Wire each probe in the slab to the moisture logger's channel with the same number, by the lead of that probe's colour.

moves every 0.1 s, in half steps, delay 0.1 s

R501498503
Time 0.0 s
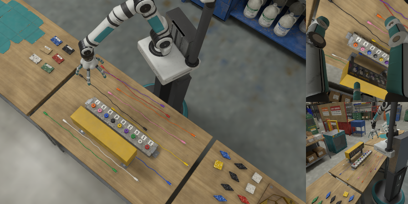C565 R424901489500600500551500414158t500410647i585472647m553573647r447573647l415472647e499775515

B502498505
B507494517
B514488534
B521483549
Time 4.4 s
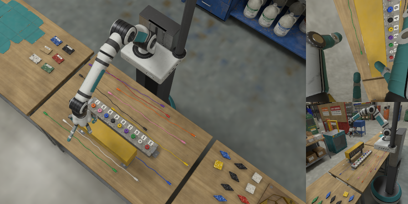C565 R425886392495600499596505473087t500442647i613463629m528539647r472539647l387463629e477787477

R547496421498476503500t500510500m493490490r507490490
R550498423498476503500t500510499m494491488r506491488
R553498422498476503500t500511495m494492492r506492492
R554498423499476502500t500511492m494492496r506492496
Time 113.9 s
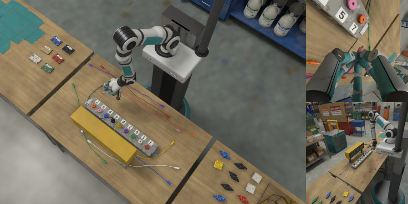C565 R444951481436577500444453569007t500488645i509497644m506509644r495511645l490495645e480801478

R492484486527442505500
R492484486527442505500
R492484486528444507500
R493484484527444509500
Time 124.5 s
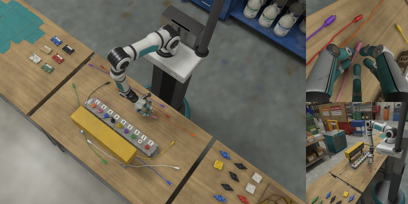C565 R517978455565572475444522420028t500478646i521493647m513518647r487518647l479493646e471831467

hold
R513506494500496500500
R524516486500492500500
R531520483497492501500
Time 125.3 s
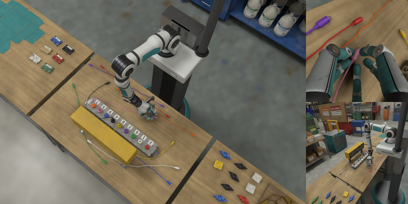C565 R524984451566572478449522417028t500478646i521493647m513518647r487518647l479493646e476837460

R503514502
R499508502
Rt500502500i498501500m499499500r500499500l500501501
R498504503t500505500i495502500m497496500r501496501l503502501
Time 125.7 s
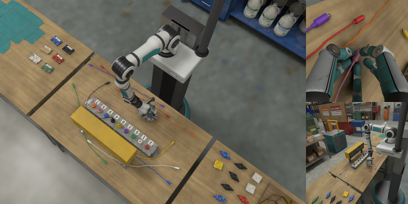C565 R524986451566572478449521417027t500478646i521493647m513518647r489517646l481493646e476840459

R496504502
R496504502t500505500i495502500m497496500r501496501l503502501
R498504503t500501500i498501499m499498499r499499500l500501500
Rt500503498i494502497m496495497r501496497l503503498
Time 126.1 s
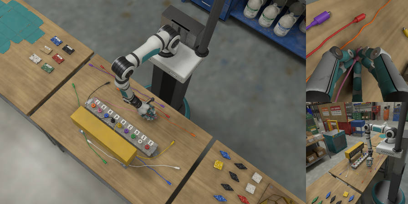C565 R523987451566572478449521417016t500484647i516495647m510514647r492513646l486494646e476841459

R501504503t500505496i491503494m494492494r503493495l507504495
Rt500506497r503493496
Ri494502497m496495497r503493497l506504497
R501500503
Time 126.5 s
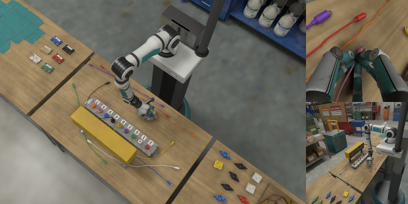C565 R523988451566572478449521417009t500487644i510496643m507509643r494511644l489494644e476841459

hold
R501490503t500504498m496495497
R501480503t500502499i498501499m498498498r501495498l502503498
R499474502t500503499i496502498m497496498r502493497l505504497
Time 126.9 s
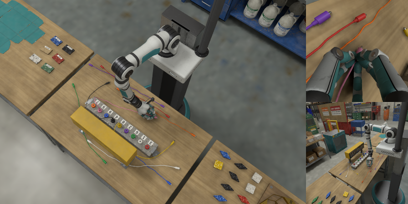C565 R523987451566572478449521417008t500487644i510497643m507509644r494511645l489494644e476841459

R499472502t500504498i495502497m496495497r503493496
R499468502l506505496
R501466503r503493496
R501472503l506505496
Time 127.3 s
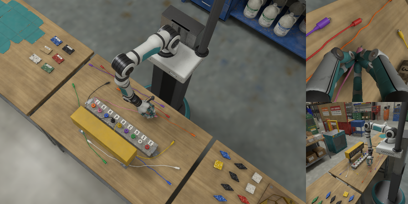C565 R523981451566572478449521417008t500488645i509496643m507509644r494511645l489494644e476835460

R501478503
hold
hold
R500498500
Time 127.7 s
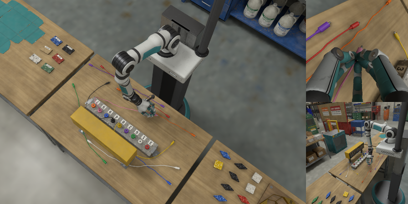C565 R523977451566572478449521417008t500488645i509496643m507509644r494511645l489494644e477830461

hold
hold
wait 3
R499464502
R495430501500504500500
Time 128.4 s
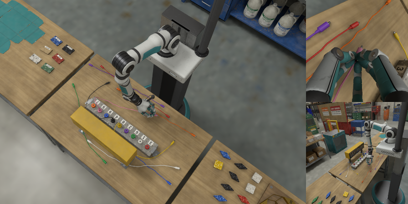C565 R523977451566572478449521417008t500488645i509496643m507509644r494511645l489494644e477830461

R476412493500526500500
R457416486500548500500
R442428480498558499500
R439446478498560499500
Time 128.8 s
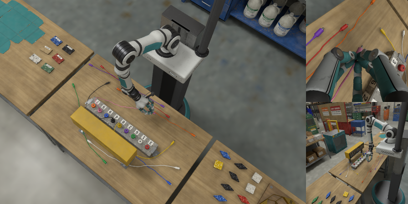C565 R518961449561572467435521427008t500488645i509496643m507509644r494511645l489494644e478814468

R441458477498562499500
R443462478500562500500
R446464478500560500500
R446468478498560499500
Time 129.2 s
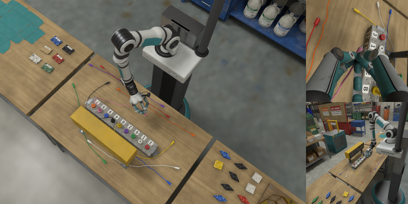C565 R505951443540572443410521463008t500488645i509496643m507509644r494511645l489494644e478804478

R446470478498562499500
R446470478498562499500
R447470476500560500500
R443472474500560500500
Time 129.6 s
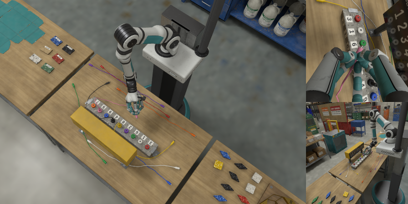C565 R492945438512571431403522506008t500488645i509496643m507509644r494511645l489494644e482798479

R440474472500562500500
R438476471500562500500
R431482467500562500500
R427492462499560502500
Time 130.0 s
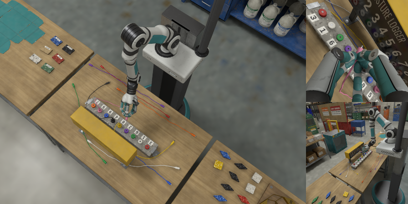C565 R479939431482572433415523547008t500488645i509496643m507509644r494511645l489494644e491793475

R436522463499550502500
R454550468500536500500
R473558479500518500500
R485548489
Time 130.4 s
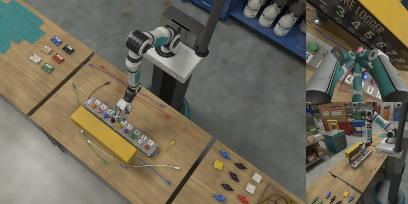C565 R465943424459571443437523574008t500488645i509496643m507509644r494511645l489494644e495797466

R495532497
R497518501500500500500
R499508502
hold
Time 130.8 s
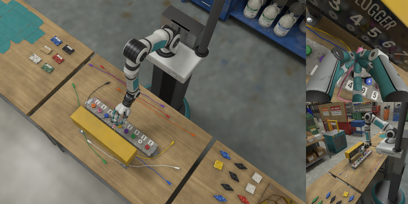C565 R463951422458571444439523576008t500488645i509496643m507509644r494511645l489494644e493805461

hold
hold
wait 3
R494500494
R486502487
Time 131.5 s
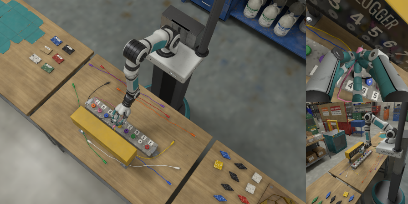C565 R463952422458571444439523576008t500488645i509496643m507509644r494511645l489494644e492805461

R485502486501500498500
R486500487
R490498489
R492498493
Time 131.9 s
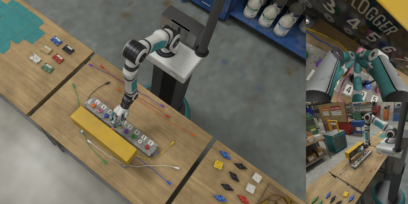C565 R460952419458572445439523576008t500488645i509496643m507509644r494511645l489494644e492806461

R492498493
R494498494
R495496497
R495496497
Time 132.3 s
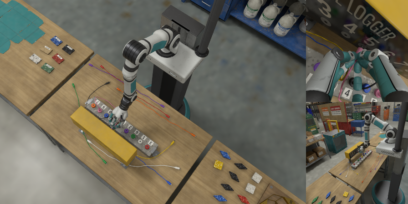C565 R459952417458572445439523576008t500488645i509496643m507509644r494511645l489494644e492806461

hold
hold
hold
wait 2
R496496495
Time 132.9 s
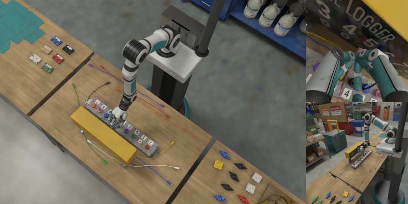C565 R458952416459572445439523576008t500488644i509496643m506509644r494511645l489494644e492806461

R493494491
R492494490
R492494490499500502500r504492496
R490494489
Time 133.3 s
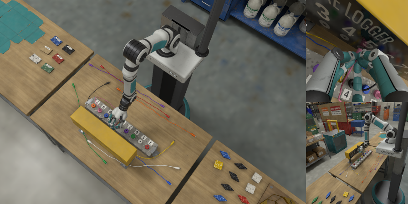C565 R458952416459573445439523576008t500488644i509497643m506509644r494511645l488495644e492806461

R488494488t500502499i498501499m499498498r502495497l504503498
R486494487
R488494488m499498499
R492494490r503494497
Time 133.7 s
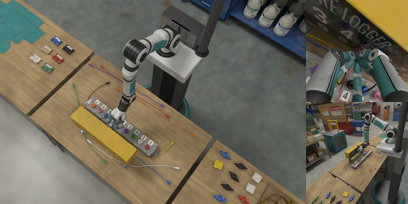C565 R457951414459573445439522576009t500488644i510497644m506509644r493512645l487495645e492805461

R492492490
R491492492
R491490492
R492490493
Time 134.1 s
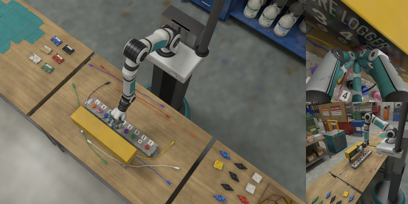C565 R457951414459573445439522576010t500488644i510497644m506509644r491512646l485495646e493805461

R492490493
hold
Rt500499500i501500500m501500500r504495497l505501497
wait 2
R497494498t500501500i498501500m500498499r506494496l508502497
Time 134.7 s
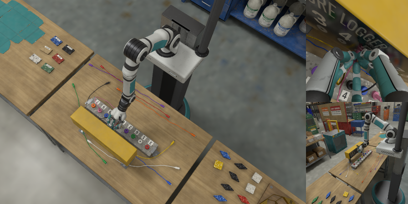C565 R456950414459573445439522576012t500487645i511496644m506510644r489513647l483495647e493804462

R501494503t500500501i500500501m500499500r505496497l506501497
R503492506t500496501i505499501m503503501r502500498l502500498
R507490511t500492501i509497502m506507502r498504500l496499500
R516482521t500492501i509497502m506507502r496506501l494498501
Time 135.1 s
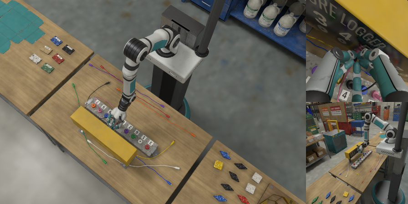C565 R457949414458572445439523576013t500484646i513496645m508511645r491512645l486495645e493804462

R525472533t500495501
R530460543
R531456546r499501500
R520470530
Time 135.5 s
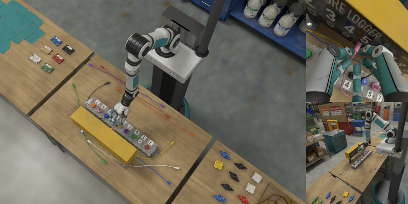C565 R462943421458572445439523576028t500478647i520493647m512517647r487518647l480493646e495798465

R507488511
hold
hold
hold
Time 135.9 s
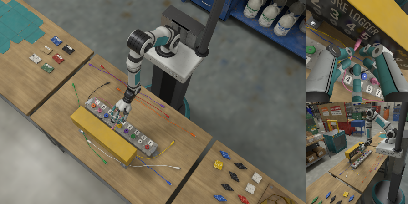C565 R464940424458572445439523576028t500478647i520493647m513517647r487518647l479493646e497794468

hold
R500498504
hold
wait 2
R506468517500506500500
